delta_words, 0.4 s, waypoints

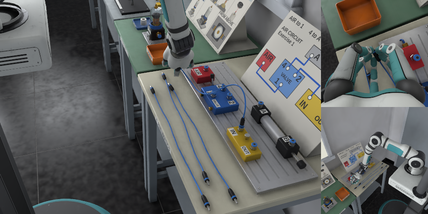R 67 706 1110, 1 76 65, 52 55 -65, 20, tips 0 -16 145, 16 -5 145, 13 14 145, -12 14 145, -14 -4 144. Base. Camera 771, 0 64 77, 100 0 0

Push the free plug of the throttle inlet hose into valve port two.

R right 24 up 6 near 14 tipaway 7 cw 6 tipright 13 close 3t500500500i500500500m497499499r503499499l501500500 B500500500
